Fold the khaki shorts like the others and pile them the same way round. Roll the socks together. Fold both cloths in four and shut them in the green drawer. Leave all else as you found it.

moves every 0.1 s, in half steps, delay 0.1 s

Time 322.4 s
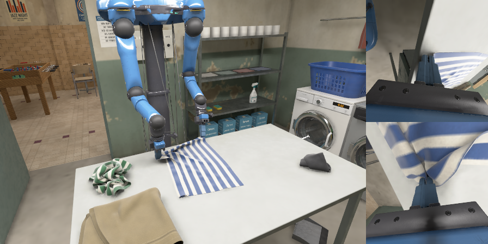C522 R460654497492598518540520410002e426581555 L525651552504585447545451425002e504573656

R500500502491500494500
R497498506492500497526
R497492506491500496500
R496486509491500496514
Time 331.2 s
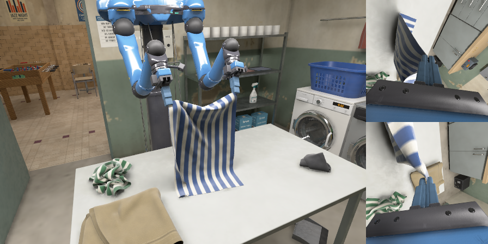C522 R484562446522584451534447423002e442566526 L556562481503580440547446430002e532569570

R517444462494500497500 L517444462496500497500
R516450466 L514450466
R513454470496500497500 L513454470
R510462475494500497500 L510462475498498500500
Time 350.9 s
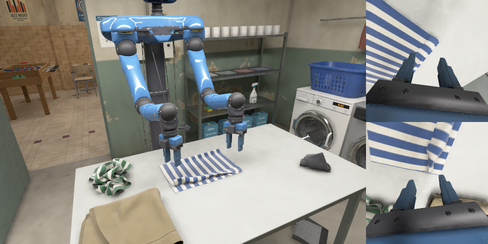C522 R484630447503600494576494435049e444588520 L556630474499599484576490436049e533588558

R503500519504524501475 L481494493504482501477
R504500523504528501500 L473492489506480501500
R505500527504528501474 L470490487508478501472
R505500529504528501500 L468488484506478499500
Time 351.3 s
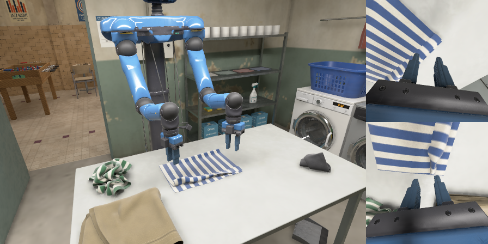C522 R484630451502600496565495424025e445589521 L553629473500599488583493444026e531586556

R505500529504528501487 L470490487506478499488
R504498523506528501500 L475490490506478501500
R503498519506526501500 L481492495506480501500
R502500511502516500500 L491496496504488501500
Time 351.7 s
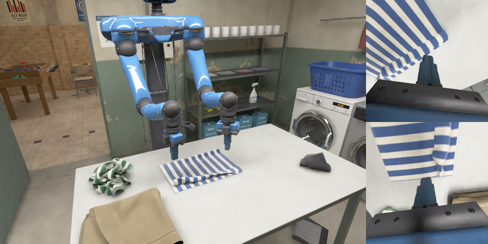C522 R485630457501600499547499412000e445591524 L546627470502600493591496459000e528582551

L496498499
hold
hold
R500500500 L500500500
R500508500e502508498 L500508500e500508500
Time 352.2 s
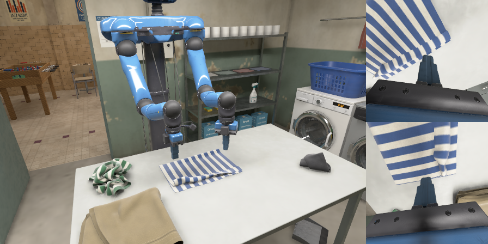C522 R486630458500600500541499409000e445591524 L545626469502600495593497464000e528581550

R500522500e502524498 L500524500e500524500
R500538500e500536500 L500540500e500538500
R500550500e500540500 L500548500e500542500
R500548500e500540500 L500546500e500540500
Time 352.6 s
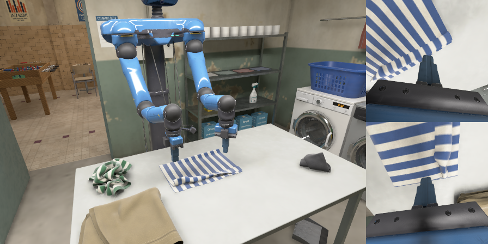C522 R486635458500600500541499409000e445596524 L545632469502600495593497464000e528586550

R500540500e500538500 L500542500e500540500
R500534502500500500500e500538498 L500536500e500538500
R500536502e500538498 L500534502e500538500
R500536500e500538500 L500536502e500538500
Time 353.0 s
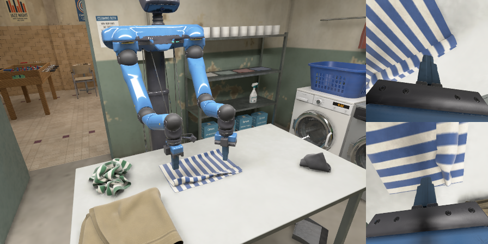C522 R486645458500600500541500409000e445605525 L545642469502600495593497464000e528595550

R500532500e500538498 L500532500e500538500
R500520500e503532496 L500520500e500532498
hold
hold
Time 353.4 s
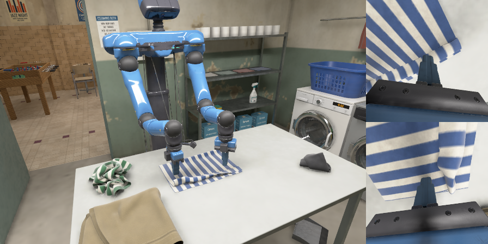C522 R486652458500600500541500409000e445613524 L545648469502600495593497464000e528603550

hold
hold
hold
R501512492
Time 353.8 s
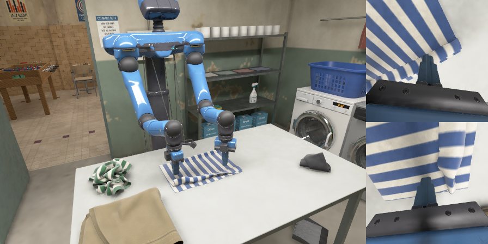C522 R486652458500600500541500409000e445613524 L545648470502600495593497464000e528603550

R504520487
R507516481
R510508479
R510502477
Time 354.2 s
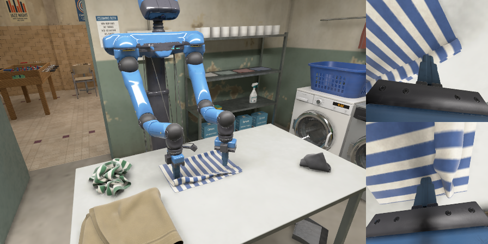C522 R487655455500600500541500409000e446611522 L545648469502600495593497464000e528603550

R510500475
R511500473500500500500
R513500474
R513500474
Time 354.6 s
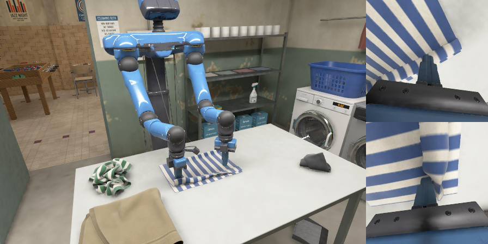C522 R489656450500600500541500409000e448607518 L545648469502600495593497464000e528603550

R513498472
R513498472
R513498474
R513500472
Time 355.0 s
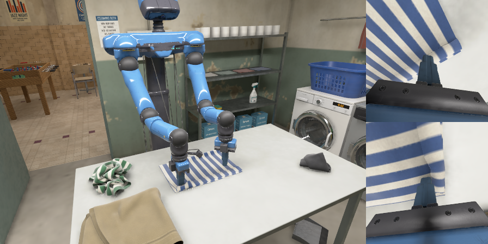C522 R492656444500600500541500409000e451600512 L545648469502600495593497464000e528603550

R514500468
R514500468
R513500472
R510500475
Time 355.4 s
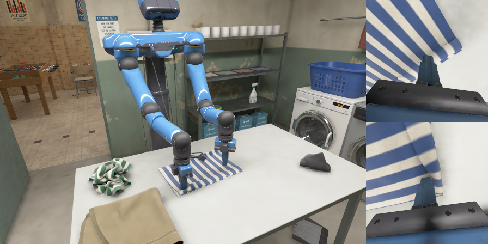C522 R495656437500600500541500409000e455589505 L545648469502600495593497464000e528603550

R507500483
R503498492
hold
hold
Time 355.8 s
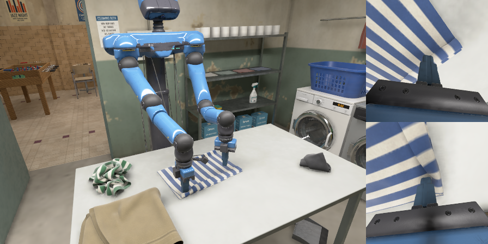C522 R497656433500600500541500409000e458578500 L545648469502600495593497464000e528603550

R500500500
hold
hold
R498490500500496500517
R494480501500490500533
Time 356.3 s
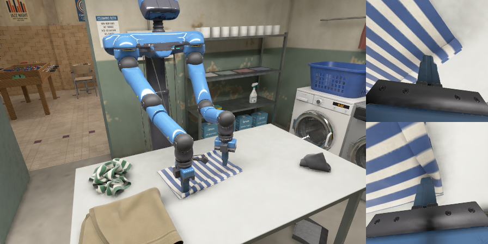C522 R497656433500600500541500409000e457578500 L545648469502600495593497464000e528603550

R489472502500488500500
R487470502500490500540
R490472500500490500540
R494478501500490502538
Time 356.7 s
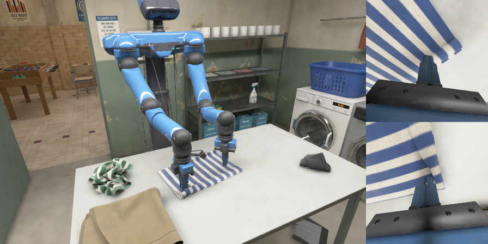C522 R495650433500600500548500412011e455584502 L545648469502600495593497464000e528603550

R496490501
hold
hold
R500498500
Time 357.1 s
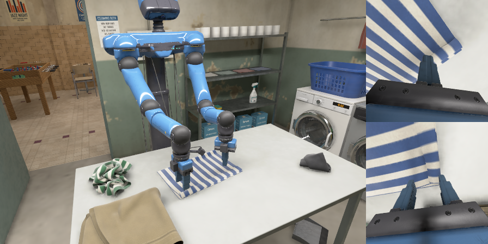C522 R494648433499600500552500414049e455585503 L545648469502600495593497464000e528603550

hold
R499498504 L499500504 B501500500
R496500509 L497500508 B504500500
R494500513 L494500513 B507500501
R491502515 L491500515 B509501501
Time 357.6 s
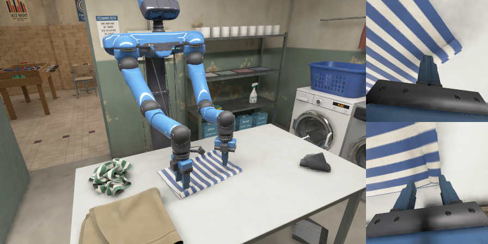C522 R494647434499600500551500414049e455587503 L545648470502600495593496464000e528604550

R491502519 L491500517 B511501500
R488500522 L488500522 B512500500
R488500524 L486500524 B513500501
R485500528 L485500526 B514500501
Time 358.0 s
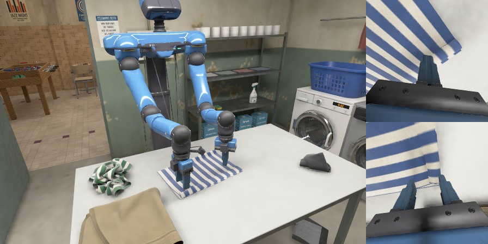C522 R494647433499600500552500414049e455594503 L545648470502600495593497464000e529608549

R485498528 L487498528 B515500500
R485500526 L487500526 B514500500
R488502524 L488500524 B514501501
R488500524 L488500522 B513500501
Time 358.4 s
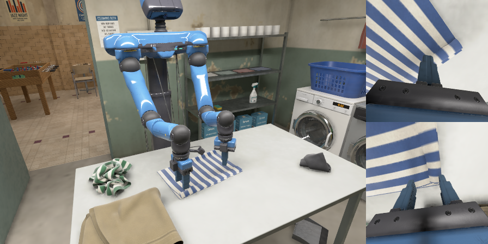C522 R494647433500600499552500414049e455602502 L545648470502600495593496464000e530612548

R490498521 L490500521 B511500500
R491500517 L491500517 B508500500
R492498513 L492498513 B506500500
R496498509 L494498509 B504500500
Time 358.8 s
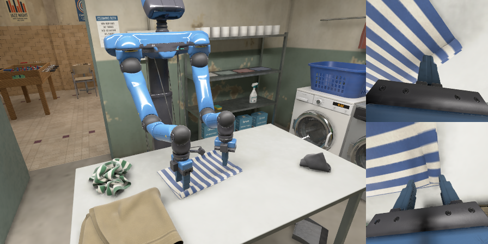C522 R494648433500600500552500415049e455606501 L545648470502600495593496465000e531615548

hold
R500500502
hold
hold
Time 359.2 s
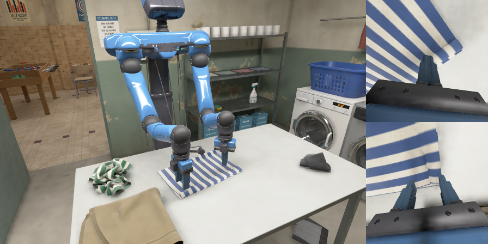C522 R494648434499600500552500415049e455607501 L545648470502600495593497465000e531616547

hold
R500500500 L500500500
hold
Re500490502 Le499492504
R500500500e497482504 Le499482506
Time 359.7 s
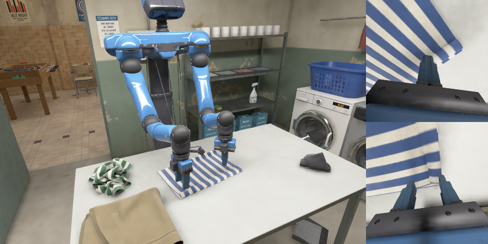C522 R494648434499600500552500415049e455607501 L545648470502600495593497465000e531615547

Re497478506 L500502500e499478508
R500502502e497474506 Le498476510
Re497470506 Le498470510
Re497466506 L500500502e498468510
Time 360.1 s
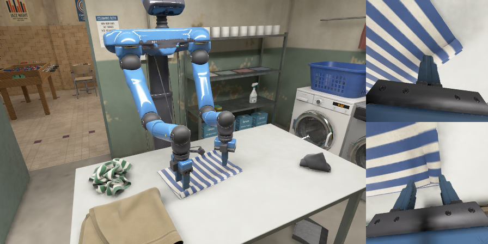C522 R494648434499600500552500414049e454602502 L545648470502600495593497465000e531611549

Re497466504 Le499468508
Re497466504 Le499468508
Re497468504 L500498500e499468506
R500498500e498472502 Le499472504
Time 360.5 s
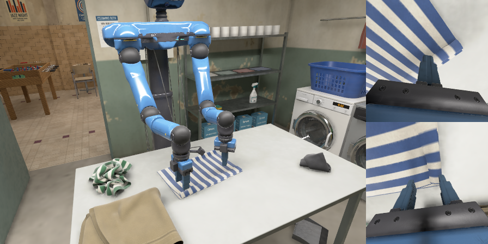C522 R494648434499600500552500415049e454594503 L545648470502600495593497465000e530603550

Re500476502 Le499478504
hold
R500498500e500490500 Le500490502
hold
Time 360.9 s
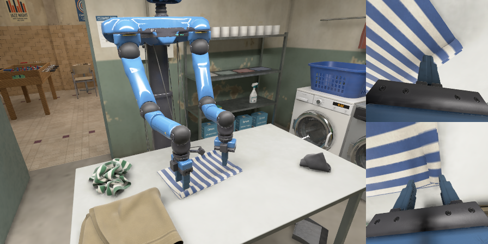C522 R494648434499600500552500415049e454589503 L545648470502600495593497465000e530598551

hold
hold
hold
hold
R513506504494500497497
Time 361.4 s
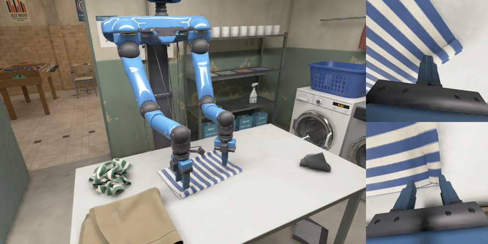C522 R494648434499600500552500415049e454588503 L545648470502600495593497465000e530598551

R531516508487500492500
R539522511486500489500
R541522511486500489500 L500498502
R531520508487500492496
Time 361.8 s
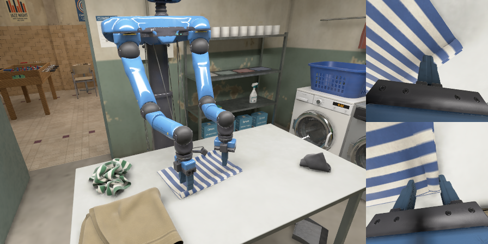C522 R499651435504600493552491415047e454591507 L545648470502600495593497465000e530598551

R520514502491500494500
R511510494494500497500
R508506489
R506502487
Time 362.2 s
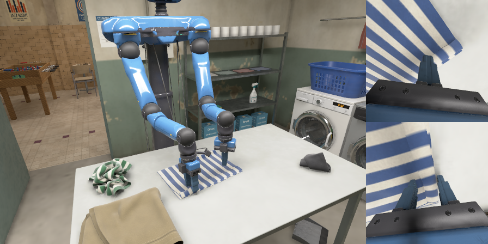C522 R504654435509599485551483416043e454593510 L545648470502600495593497465000e530598551

R506498487
R508492489
R508488491
R505488493
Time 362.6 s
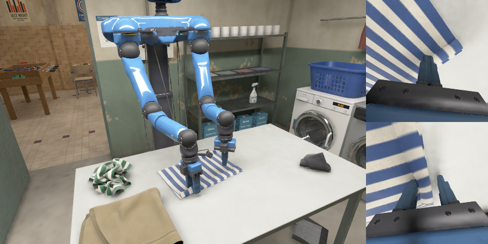C522 R506654432509599485551483416043e456590507 L545648470502600495593497465000e530598551

R506486491
R506488491
R506492489
R506494487
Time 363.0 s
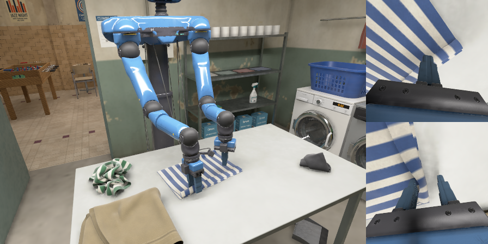C522 R507652431509599485551483416043e458588505 L545648470502600495593497465000e530598551

R506496487
R506502489
R506504489
R503504492
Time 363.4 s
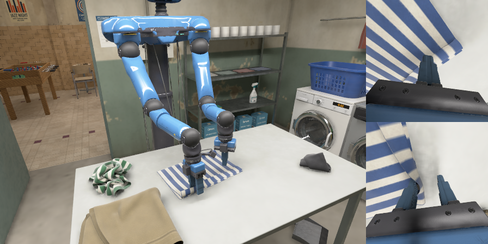C522 R509651428509599485551483416043e459585502 L545648470502600495593497465000e530598551

hold
hold
hold
hold
hold
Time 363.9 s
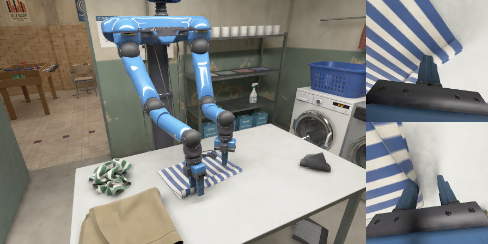C522 R509652427509599485551483416043e460584501 L545648470502600495593497465000e530598551

R492504499
R483510495500500500497
R479508492
R477504492500500500495
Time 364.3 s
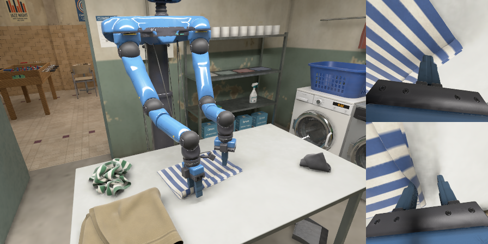C522 R507653426509599485551483416043e459584501 L545648470502600495593497465000e530598551

R477502492
R477502490
R475502490
R475502490500500500495
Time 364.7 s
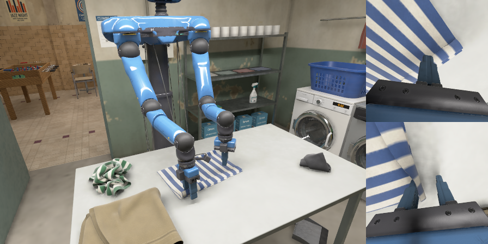C522 R502654424509599485551483416038e457585501 L545648470502600495593497465000e530598551

R477502490
R481500493
R491500496
hold
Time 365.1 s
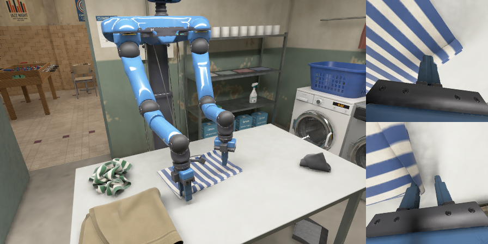C522 R497654422509599485551483416033e454586500 L545648470502600495593497465000e530598551

R500498500
hold
R500500502500500500488
hold
R498498502500500500478
R497498504
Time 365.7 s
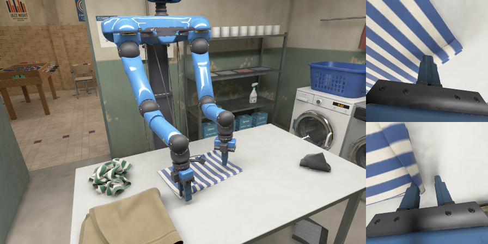C522 R497654422509599485551483416033e454586500 L545648470502600495593497465000e530598551

R497500506500500500476
R497500508
R495502507
R495502507
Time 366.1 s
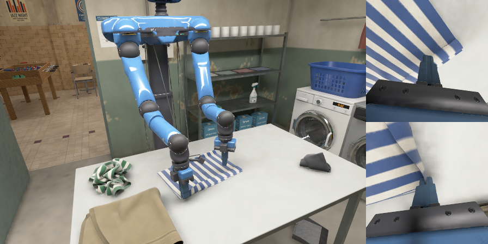C522 R497654423509599485551483416002e453587501 L545648470502600495593497465000e530598551

R495500507
R497500506
R497500504
hold
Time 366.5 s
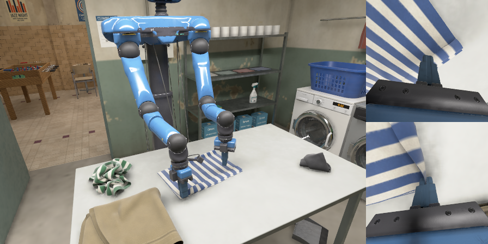C522 R496655424509599485551483416002e452589503 L545648470502600495593497465000e530598551

hold
hold
R502490500
R502482502
